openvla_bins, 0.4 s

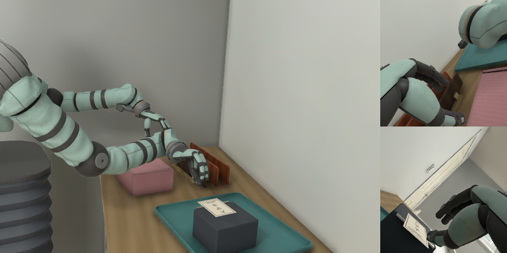R 31 142 1042, 32 83 -45, 37 -55 -75, 21, tips 13 22 105, 18 56 105, 4 56 105. L -111 45 1339, 14 98 -11, -92 17 36, 46, tips 13 -10 105, 18 -69 106, 3 -69 105. Base. Camera 1371, 5 -97 -25

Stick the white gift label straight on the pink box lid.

134 160 119 128 128 128 68 128 128 128 128 128 128 128 128 128 128 129 128 128 128 128 147 128 128 128 128 128 128 128 128 128 128 128 128
